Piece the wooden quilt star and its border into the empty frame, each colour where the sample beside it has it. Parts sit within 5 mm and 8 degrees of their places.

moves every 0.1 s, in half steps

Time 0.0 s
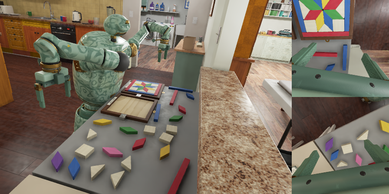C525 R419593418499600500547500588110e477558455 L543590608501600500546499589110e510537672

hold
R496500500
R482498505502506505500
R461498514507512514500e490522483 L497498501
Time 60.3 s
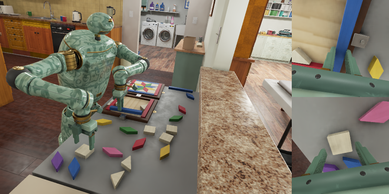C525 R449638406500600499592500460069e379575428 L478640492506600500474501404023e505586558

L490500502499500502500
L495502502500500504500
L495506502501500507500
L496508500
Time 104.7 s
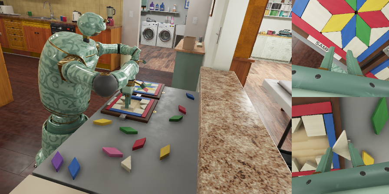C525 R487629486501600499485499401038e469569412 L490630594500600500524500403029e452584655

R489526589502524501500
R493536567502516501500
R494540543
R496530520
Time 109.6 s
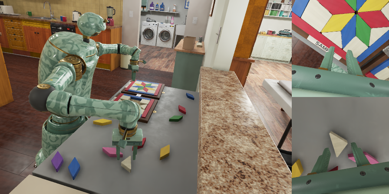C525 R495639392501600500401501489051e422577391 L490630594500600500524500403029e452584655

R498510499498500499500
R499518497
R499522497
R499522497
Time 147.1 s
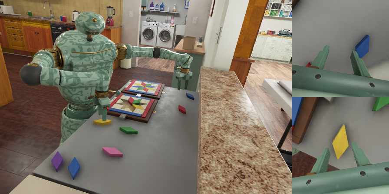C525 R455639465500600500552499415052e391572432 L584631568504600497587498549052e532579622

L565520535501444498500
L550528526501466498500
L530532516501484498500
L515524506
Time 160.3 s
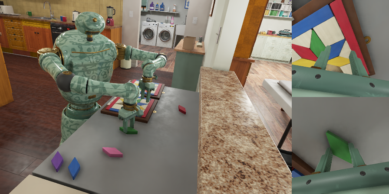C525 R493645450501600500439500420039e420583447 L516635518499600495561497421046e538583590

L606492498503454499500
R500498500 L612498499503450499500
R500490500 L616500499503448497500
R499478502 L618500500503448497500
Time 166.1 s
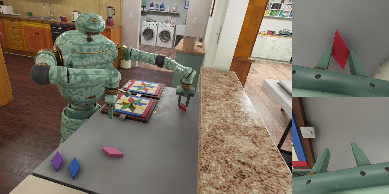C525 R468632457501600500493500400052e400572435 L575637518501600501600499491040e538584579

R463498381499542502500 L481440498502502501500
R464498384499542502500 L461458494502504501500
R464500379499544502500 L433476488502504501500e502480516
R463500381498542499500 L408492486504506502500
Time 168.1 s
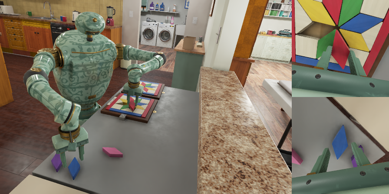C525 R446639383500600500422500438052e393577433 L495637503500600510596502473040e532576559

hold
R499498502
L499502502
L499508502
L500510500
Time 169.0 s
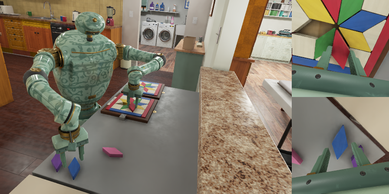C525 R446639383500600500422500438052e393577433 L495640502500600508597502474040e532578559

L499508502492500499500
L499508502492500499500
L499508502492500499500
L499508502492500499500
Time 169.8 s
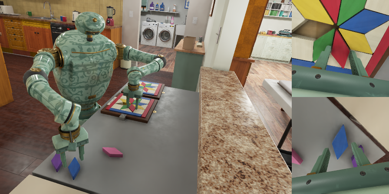C525 R446639383500600500422500437052e393577433 L495642502501600500597499474050e533581562

R500520500498500499500
R502526501
R499526502
R500516500 L501490503
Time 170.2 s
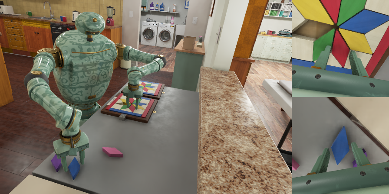C525 R446645383500600499422500437052e393580433 L495642502501600501597499474046e533581562

R500506500500500500460 L504478502
R499500502500500500460 L513460499
R497498501500500500460 L529446499
L554454497
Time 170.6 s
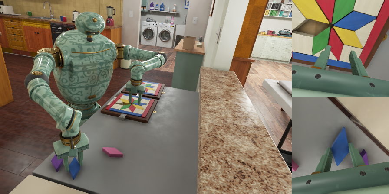C525 R446645383500600499422500437039e394581433 L500633502501600500597499474046e534576564

L576470496
L593488497
L600496496
R500490500 L596500496497500501500
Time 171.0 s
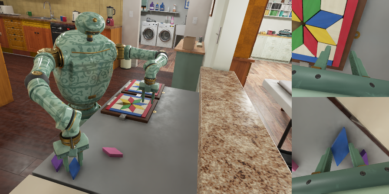C525 R446645383500600499422500437039e394581433 L520630501500600501597500474046e536575571

R501478503 L585500496
R500452504 L563498497
R499430506500498500500 L538500499
R505430524500492500500 L518500499
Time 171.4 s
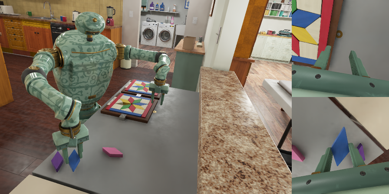C525 R446634384500600499423499436039e392576432 L532630501500600500597500474046e537577573

R509444543500486500500
R516468573500476500500
R522488599500468500500
R527496617498462499500e467502494 L499498502
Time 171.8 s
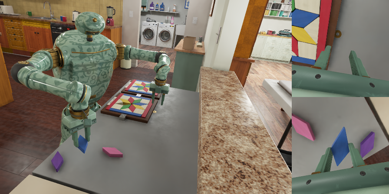C525 R451628402501600497437498422039e384570431 L532630501500600500597500474046e537577573

R530498627499458497500
R529500628501458498500
R531500629501460498500
R532498630501460498500
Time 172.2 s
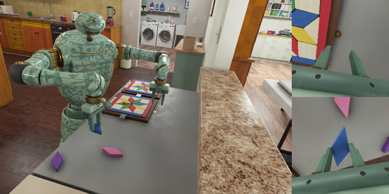C525 R457628430503600496464498407039e382571431 L532630501500600500597500474046e537577573

R532498630501458498500
R532500630499456497500
R532500630499458497500
R532498632501458498500
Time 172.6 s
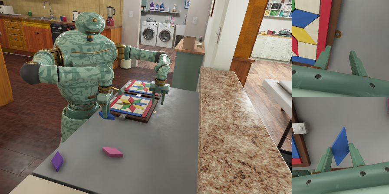C525 R464628458506600496496497400039e392570433 L532630501500600500597500474046e537577573

R532498630501458498500
R532500630502458496500
R532500632502458496500
R531500629502460496500
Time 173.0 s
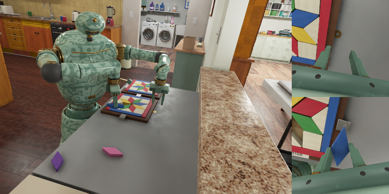C525 R471628487508600499528496404039e409570439 L532630501500600500597500474046e537577573

R531502629502460496500
R528510620501466498500
R524522604501476498500
R519532581501484498500
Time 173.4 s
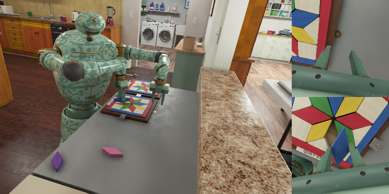C525 R477632512509600501549496413039e426572452 L532630501500600500597500474046e537577573

R511534549501492498500
R506526522
R500516509
hold
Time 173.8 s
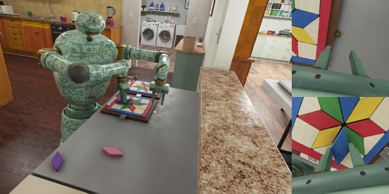C525 R478637517510600501551496414039e431576456 L532630501500600500597500474046e537577573

hold
hold
R500500500
R502502501501500498500
R502504501
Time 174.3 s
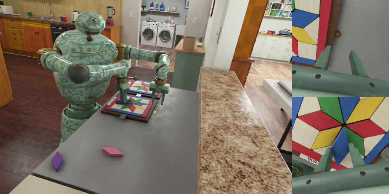C525 R478637517510599501551496414039e430576456 L532630501500600500597500474046e537577573

R500506500
R497506501
R493504501
R489502500
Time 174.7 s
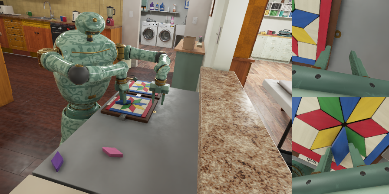C525 R477639517511599502551496414039e430577456 L532630501500600500597500474046e537577573

R492502499
R498502499
R500504500498500504500
R499506502499500506500
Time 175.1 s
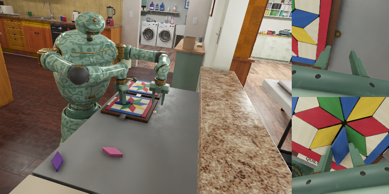C525 R477640516509600501551497414039e430577456 L532630501500600500597500474046e537577573

R499508502499500508500
R500508500499500508500
R502508501499500508500
R502506501499500506500
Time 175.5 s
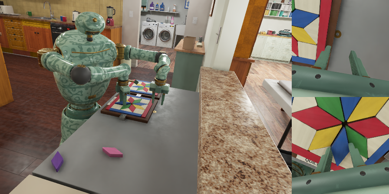C525 R477642516502600500551499414039e432578458 L532630501500600500597500474046e537577573

R500504500498500504500
hold
hold
R499498502500500500510
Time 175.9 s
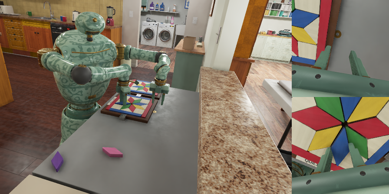C525 R477642516501600500551499414042e433578459 L532630501500600500597500474046e537577573

R499498502500500500506
hold
R498492499
R499482497
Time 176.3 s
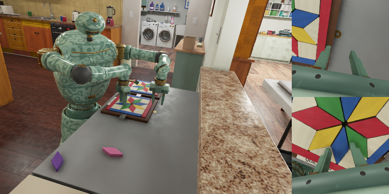C525 R477642516501600500551499414045e433577459 L532630501500600500597500474046e537577573

R494456489500504500500
R487426475500508500500
R479400458502512501500e465448465
R475388447501516503500
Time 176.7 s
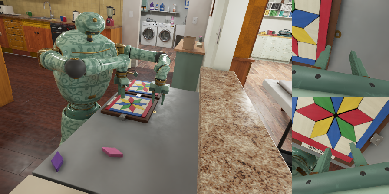C525 R474624509501600500545500410045e428569454 L532630501500600500597500474046e537577573

R478394451501514503500
R481412463499510502500
R488446482499506502500
R496472494
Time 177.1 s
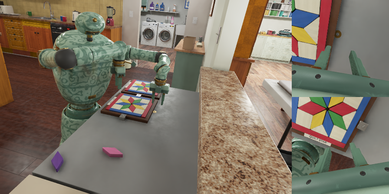C525 R471608502500600500538500408045e420557449 L532630501500600500597500474046e537577573

hold
hold
hold
hold
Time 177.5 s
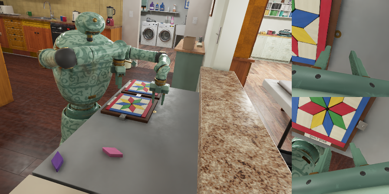C525 R471607502500600500538500408045e420557450 L532630501500600500597500474046e537577573

hold
hold
hold
hold
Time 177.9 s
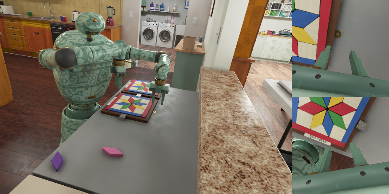C525 R471608502500600500538500408045e420557450 L532630501500600500597500474046e537577573

done
